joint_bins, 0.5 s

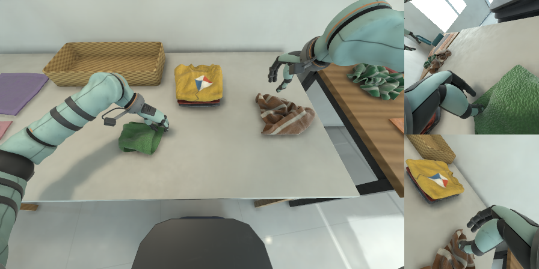R joints 98 83 -73 118 94 -74 75, 552 -219 173, 0 0 -100, 98 19 0, 29, tips 13 19 104, 18 61 105, 3 60 105. L joints 54 54 -36 102 120 -90 -22, 490 150 19, 0 0 -100, 8 100 0, 11, tips 13 -23 105, 13 -56 106, 6 -36 62. Torso joints 153. Base. Head 0 45. Camera 200 0 468, 51 0 -86, 0 -100 0

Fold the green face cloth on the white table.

128 128 128 128 128 128 128 94 128 128 128 128 128 128 128 128 128 127 128 128 128 127 128 127 35 127 127 127 128 128 128 128 128 128 128 128 128 128 128 128
